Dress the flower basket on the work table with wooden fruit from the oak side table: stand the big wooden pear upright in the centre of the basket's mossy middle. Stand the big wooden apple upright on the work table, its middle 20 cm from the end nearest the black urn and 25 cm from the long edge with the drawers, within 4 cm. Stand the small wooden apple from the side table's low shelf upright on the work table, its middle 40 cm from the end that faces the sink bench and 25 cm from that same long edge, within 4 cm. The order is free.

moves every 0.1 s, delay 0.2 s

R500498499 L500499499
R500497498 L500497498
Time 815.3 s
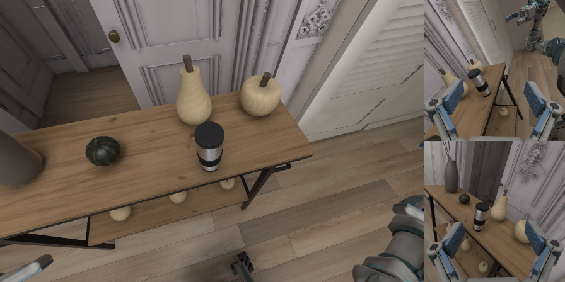C557 R570556275421507561556469577096e640622271 L460565241582506557549543424096e386634197 E474557

R500493497e499497500 L500493497e500495496
R501488496501500500500e499492499 L501488497501500500500e501490492
R501483495e499488498 L501483496e502485491
R501480497501500500500e499485498 L500479497e503482491
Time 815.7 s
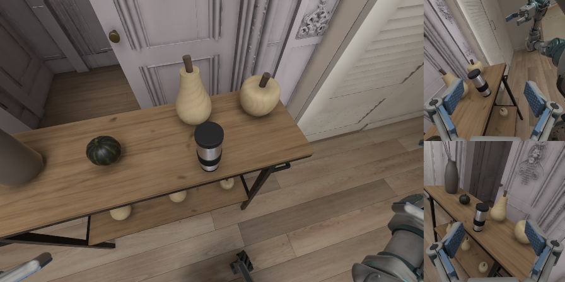C557 R570556276421507560556469577096e639622272 L460565242582506557549544424096e385635198 E474557

R500475498e500481497 L500476498e503478492
R500472498e502477495 L500473498501500501500e503474493
R500473498e503477494 L500472498e503474494
R500476498e501481496 L500476498e504478494
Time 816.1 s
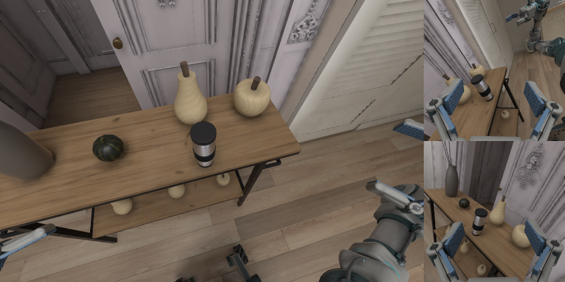C557 R566558285421506560556468577096e635625280 L456567251582506556548544425096e381637204 E474557

R500479498e499483498 L500479499e504482493
R499479499e499483498 L499479499e504481494
R499478499e500482497 L499478499e504480494
R500477498e500482496 L500477499e504479494
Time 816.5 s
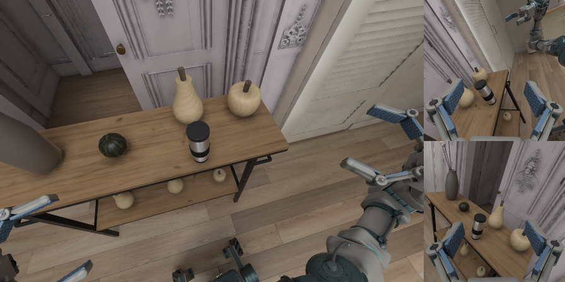C557 R561559295421506560556468577096e631627289 L451568261582506556548545425096e378638211 E474557

R500476498e500481497 L500477499e504479494
R500476499e500481497 L500477499e504479494
R499477499e499481497 L499477499e504479495
R499477499e499482498 L499477499e504479495
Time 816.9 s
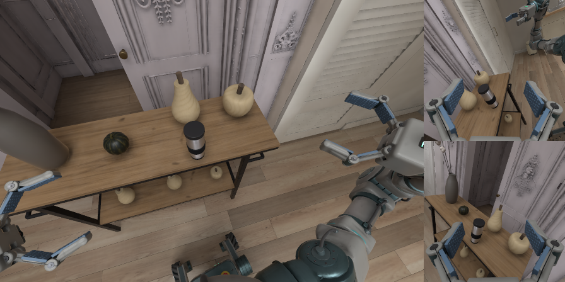C557 R557561305421506560556468577096e627629296 L446570271582506556548545425096e375639218 E474557

R499476499e500480497 L499477499e503478495
R500478499e500482497 L499479499e503479494
R500478499e500482497 L500478499e503479495
R499477499e500480497 L500477499499500499500e503478496
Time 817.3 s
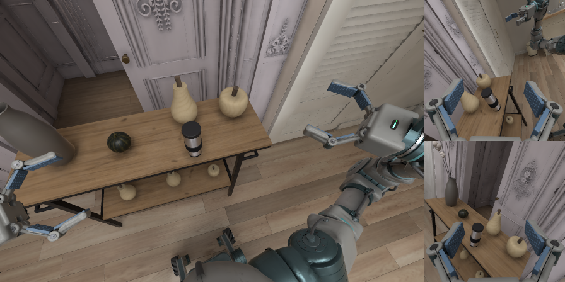C557 R552562313421506561556468577096e623631303 L442571279582506556548545425096e372640224 E474557

R499478499e499481498 L499478500e503479495
R499478499e499481498 L499479500e502479495
R499479500e500482498 L499480499e502480496
R500480500e500483497 L499480499e502481497
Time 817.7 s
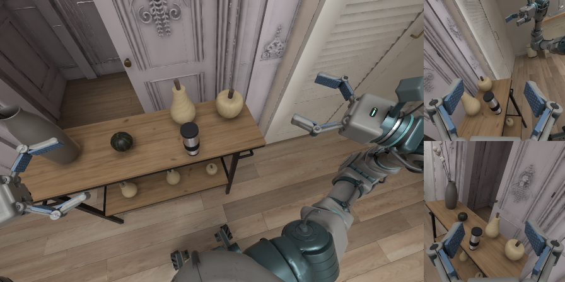C557 R549563321421506561556468577096e620632309 L439572287583506556548544424096e370641229 E474557

R500479499499500500500e500482497 L499480499e502480496
R499481499e498483499 L500481499e502481494
R499485499e495488501 L500485499e502484493
R499490499e497493500 L499490500e501489495
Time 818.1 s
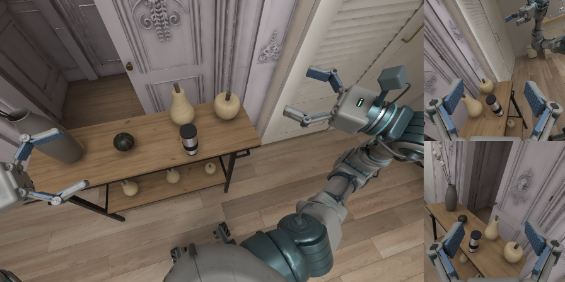C557 R546564327421507560556469577096e617633313 L436573292582506556548544424096e368641232 E474557

R499494500
hold
hold
hold
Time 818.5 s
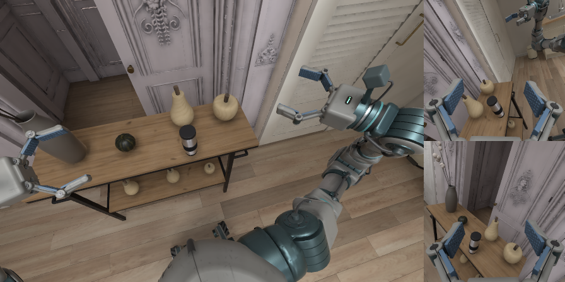C557 R545566330421507560556469577096e615634316 L435575296582506556548544424096e368641233 E474557

hold
hold
B504499497
B516496490
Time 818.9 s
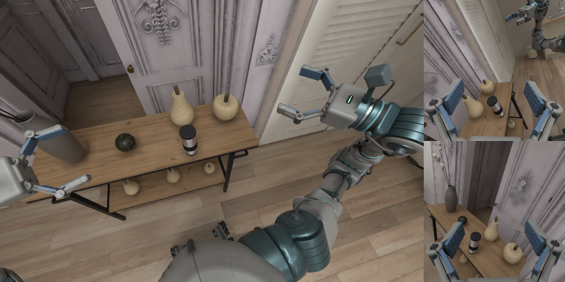C557 R545565330421507560556469577096e615634316 L435575295582506556548544424096e368641233 E474557

L500499501499500500500 B530492481
L500500506 B543489473
B551487468
L503498503500500500500 B554486466
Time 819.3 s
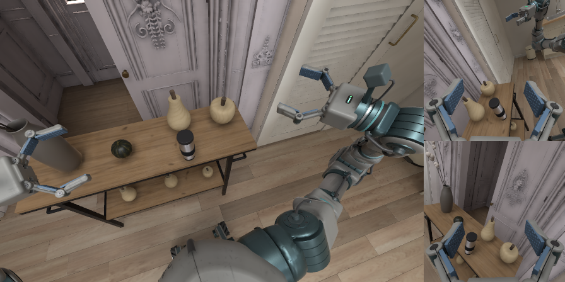C557 R545565330421507561556469577096e616634317 L435575296582506557549544424096e369640231 E474557

B552486467
L504497496 B545488471
B534492477
B521496486
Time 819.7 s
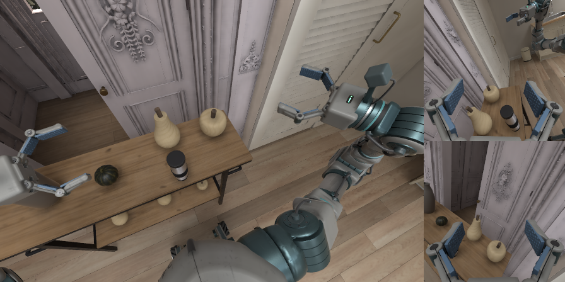C557 R545565330421507560556469577096e615634314 L435575296582506556549543424096e369640228 E474557

hold
hold
hold
hold
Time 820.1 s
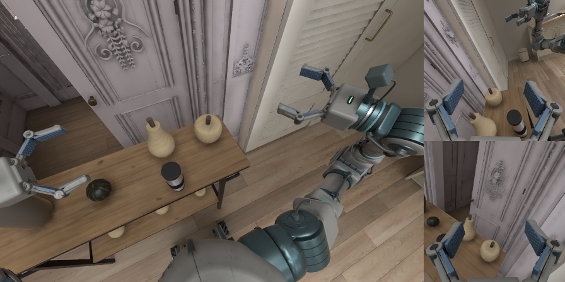C557 R544565329421507560556469577096e615633314 L435574295582506556549543424096e367640231 E474557

hold
hold
hold
hold
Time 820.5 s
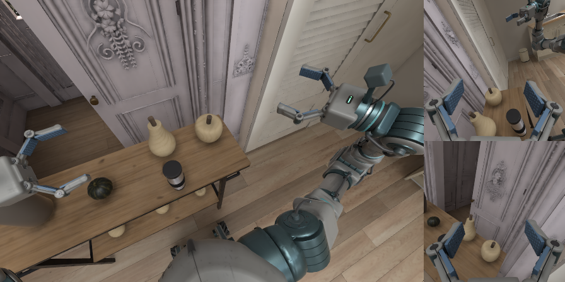C557 R545565330421507561556469577096e616633315 L435575295582506556549543424096e368640232 E474557

hold
hold
E506498
E526492
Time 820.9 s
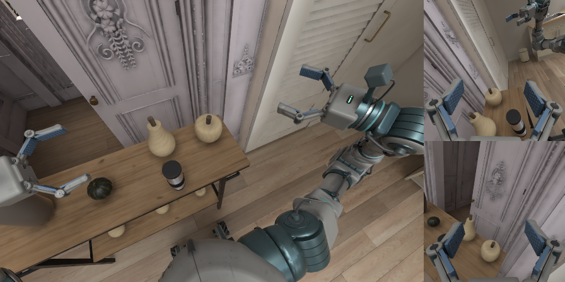C557 R545565330421507561556469577096e615634316 L435574295582506557549543424096e368640233 E474557

E556484
E581477
E589475
E574479
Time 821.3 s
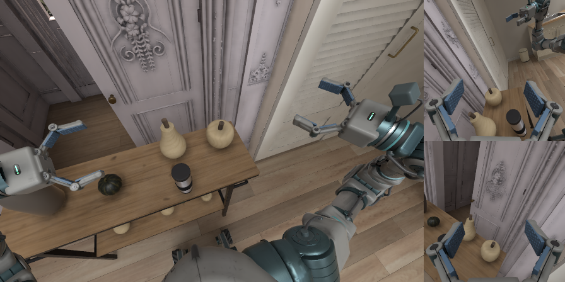C555 R558566322430507571566469568096e625634298 L444575303589506544538543418096e368641250 E482554

hold
hold
hold
hold
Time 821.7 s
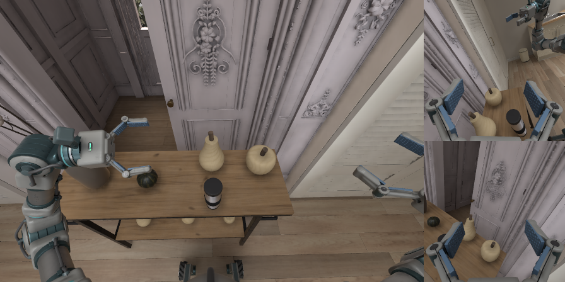C550 R581567300454507588583469546096e639636258 L467577316598506517512543411096e379642287 E499550

hold
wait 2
R503508505499500500500 L502502505498498501500
R508520512498501500500 L505506511496496503500
R512530520496502499500 L507511518494493505500
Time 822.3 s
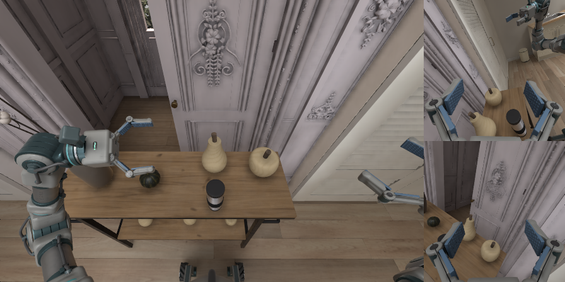C550 R582568299455507589584469545096e639636256 L468577316599506516511543410096e380642288 E500549

R515536524495502499500 L509513522492491506500
R517540525495502499500 L510514524492491506500
R517541526495502499500 L511515526491490507500
R517541527495502499500 L511516526491489507500
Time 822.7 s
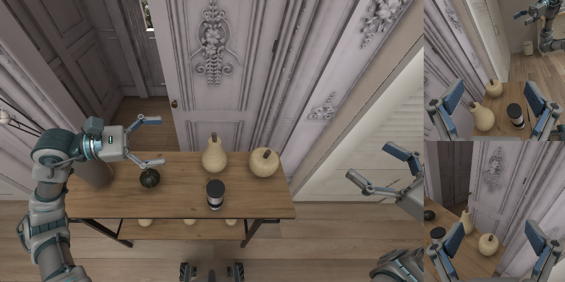C550 R588582309456512589584471545096e633650261 L472582325596516525518535408096e379639289 E500549

R516541527494503499500 L511516526491490507500
R512541528494503499500 L511516526491490507500
R507540531493503499500 L511515526491489507500
R502536532491503499500 L510515526491489507500
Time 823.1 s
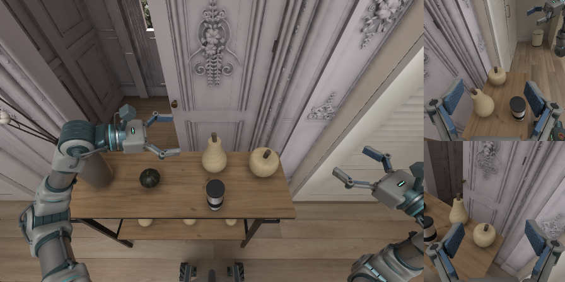C550 R595601321459520589585474545096e623667260 L477590337589530535528524407096e381634293 E500549

R497532531490504499500e496504501 L510515526491490507500
R492527529487505498500e503494506 L510516525491490507500
R487522527484506497500e511482511 L510516525491489508500
R483517525483506497500e513474517 L509514524491489508500
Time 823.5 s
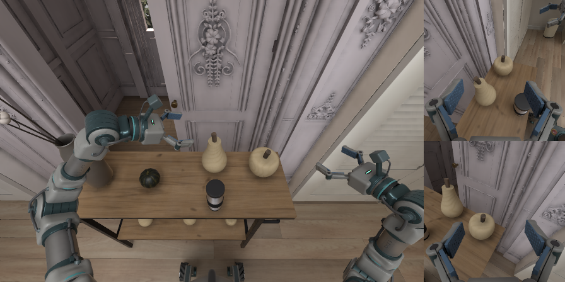C550 R596617336463533587587480544096e618674258 L482597349579545542540515409096e387628299 E500549

R480514525483506498500e510471524 L509514522491490507500
R476512525483506498500e504470532 L508515521491490507500
R474510524483506497500e498471537 L508515520492490507500
R474509522483506497500e497468535 L507513518492490507500
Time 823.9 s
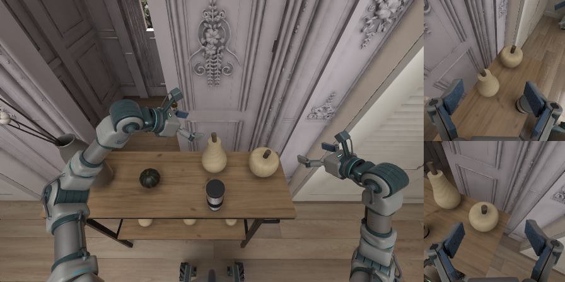C550 R589626348472556578590488541096e623665265 L487604360566559546552508415096e395623306 E500549

R476509521483506498500e497466532 L507514516491490507500
R480510518483506498500e496467529 L508518518492491506500
R481512517484506498500e492471527 L510523521494492505500
R480520520487505498500e491478522 L511529520494493505500
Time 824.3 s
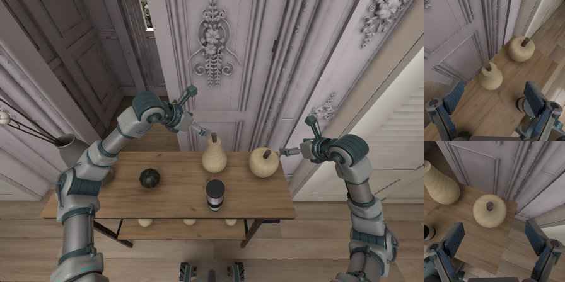C550 R579632358481575563594495535096e622651279 L491612368552572545563503423096e404619311 E500549

R480528522490504499500e486491519 L510534517494493505500
R486536519492503499500 L508535513495493504500
R492538513494503499500 L506530508496494504500
R496531508496502499500 L504522504496495503500
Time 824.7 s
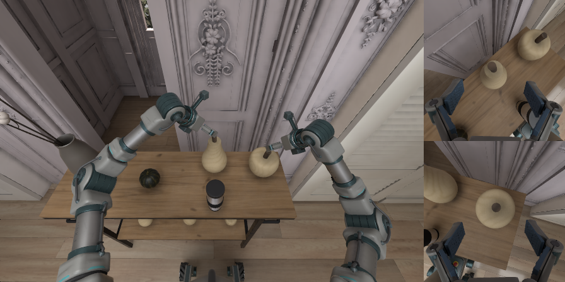C550 R571643368487587548596499529096e618643289 L496626377542580543571500430096e413620314 E500549

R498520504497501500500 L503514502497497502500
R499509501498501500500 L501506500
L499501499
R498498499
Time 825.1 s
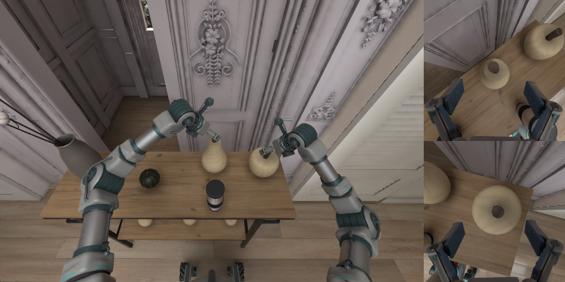C550 R570656371488590542596500527096e614647291 L498635379536584541575500434096e418622316 E500549

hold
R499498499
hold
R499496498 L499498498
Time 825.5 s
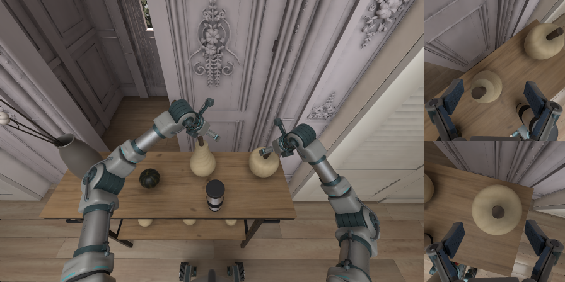C550 R569657371489590542597500526096e614647291 L498635379536584541575500434096e418623316 E500549

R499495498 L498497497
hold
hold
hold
